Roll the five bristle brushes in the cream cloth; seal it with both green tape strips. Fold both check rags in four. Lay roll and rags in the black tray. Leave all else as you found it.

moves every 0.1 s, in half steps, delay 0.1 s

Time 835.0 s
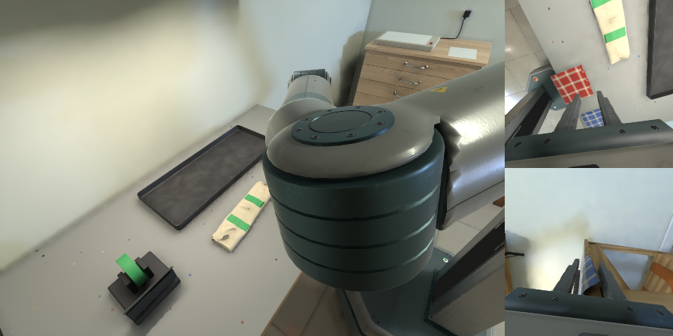C542 R600650460417506556505600496035e731614445 L536616372516597520432496573040e516530277

R502486501500500500485
R504488502
R503488503
hold
hold
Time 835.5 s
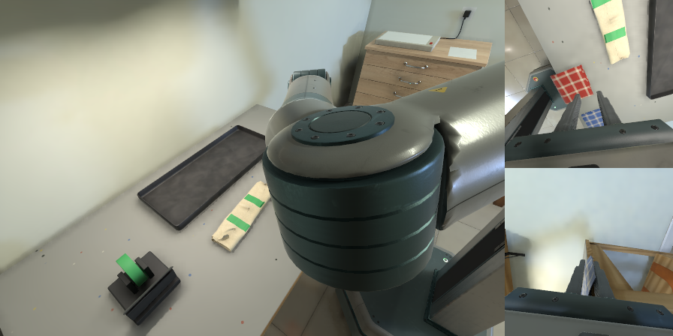C542 R600648461417506556505600496020e732613445 L536616373516597520432496573040e516530277

hold
R503498499500500500487
hold
R504498502
hold
R502498501500500500495
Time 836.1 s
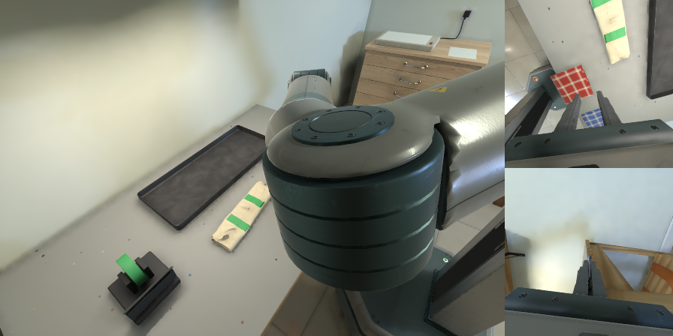C542 R600648461417507556505600496004e733613445 L536616373516597520432496573040e516530277

hold
hold
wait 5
R503496499505500498500
R501494498509500495500
R500488496518500488500
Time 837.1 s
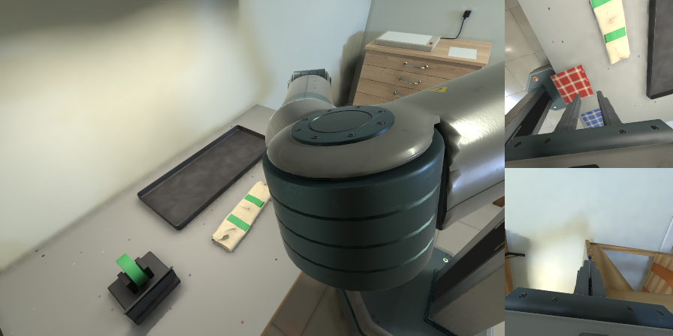C542 R600648461417507556506600497003e733613445 L536616373516597520432496573040e516530277

R498484495525498482500
R496480494532498477500e498500506
R496478494534496476500
R497478492536498476500
R497478492536496476500
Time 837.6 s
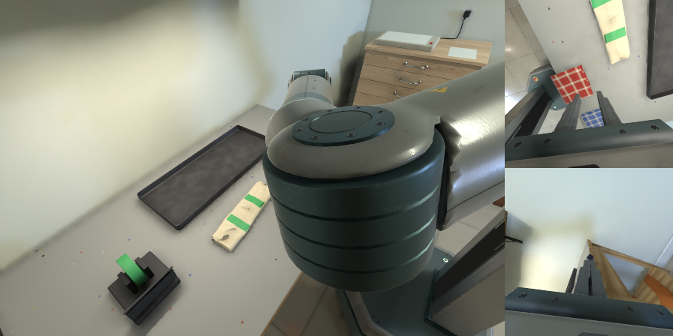C542 R600644460418507556519597516003e732613446 L536616372516597520432496573040e516530277

R496478489536498476500
R495476491537496475500
R494476489537498475500
R494476489535496474500
R494476489534498476500
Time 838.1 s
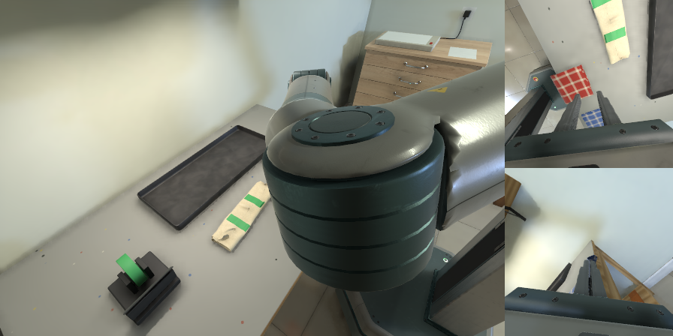C542 R598640458417506556535584542003e732613445 L536616372516597520432496573040e516530277

R494476489534498476500
R492474488536498476500
R492472488537496475500
R491470485537496475500e489504504
R490468483536496476500e488506503
